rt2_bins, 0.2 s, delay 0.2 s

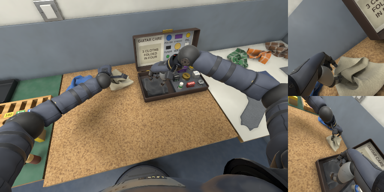R 532 -132 146, 0 0 -100, 68 74 0, 21, tips 15 22 124, 15 72 125, 6 44 75, -10 40 66, -21 39 59. L 707 119 46, 37 2 -93, -93 -6 -37, 17, tips 15 -24 124, 15 -70 125, 6 -43 75, -10 -40 66, -21 -39 59. Base. Head -8 55. Camera 122 -10 627, 57 -8 -82, -14 -99 0

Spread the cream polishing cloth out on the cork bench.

0 128 128 128 128 128 128 199 128 128 128 128 128 128 128 128 128 128 128 128 128 128 128 128 128 128 128 128 128 209 128 128 128 128 128 128 128 128 128 128 128 128 128 128 128 128 128 128 128 128
